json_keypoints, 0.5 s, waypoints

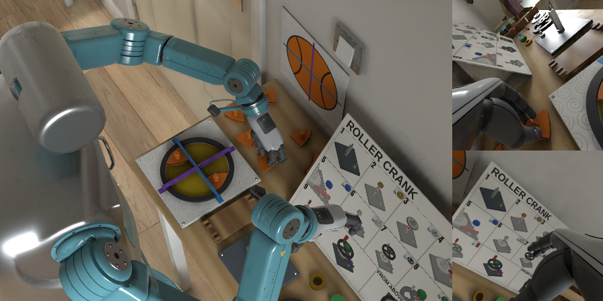R 476 -263 234, 0 0 -100, 100 0 0, 96, tips 15 -12 123, 21 106 124, 4 106 125. L 501 59 26, 0 1 -100, -30 95 1, 14, tips 15 -32 124, 21 -61 125, 4 -61 126. Camera 130 -782 1576, 16 49 -86, 93 -37 -4
{"right": {"points": [475.8, -263.2, 354.3, 417.8, -263.2, 234.3, 533.8, -263.2, 234.3], "thumb": [15.0, -12.0, 123.1], "index": [21.2, 105.6, 124.3], "middle": [4.0, 106.3, 125.3]}, "left": {"points": [500.8, 58.4, 146.2, 495.3, 75.5, 26.3, 505.7, 42.7, 26.1], "thumb": [15.2, -32.0, 124.4], "index": [21.4, -61.4, 125.1], "middle": [4.2, -61.3, 125.8]}}

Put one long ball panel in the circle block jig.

{"left": {"points": [500.9, 58.6, 146.5, 497.0, 70.7, 26.6, 504.3, 47.8, 26.4], "thumb": [15.4, -35.1, 123.7], "index": [21.4, -54.3, 125.2], "middle": [4.1, -58.0, 125.5]}}
